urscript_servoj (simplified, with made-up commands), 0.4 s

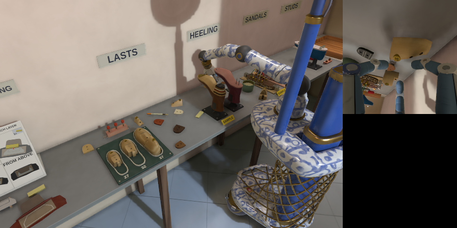R joints -25 71 -1 43 -27 70 28, 680 155 64, 14 -43 -89, 99 14 9, 54, tips 0 -35 137, 30 18 136, -31 18 136. Torso joints 535. Base. Camera -749 881 922, 78 -20 -59, -29 -96 -5
servoj([-0.4306, 1.2426, -0.0231, 0.7556, -0.4716, 1.2289, 0.4826])
rq_move(158)
set_thumb([0.000, -0.035, 0.137])
set_index([0.030, 0.018, 0.136])
set_middle([-0.031, 0.018, 0.136])
set_torso([0.535])
set_base([0.000, 0.000, 0.0000])

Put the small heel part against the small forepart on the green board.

servoj([-0.4311, 1.2585, -0.0243, 0.7491, -0.4715, 1.2195, 0.4870])
rq_move(157)
set_base([0.000, 0.000, 0.0001])
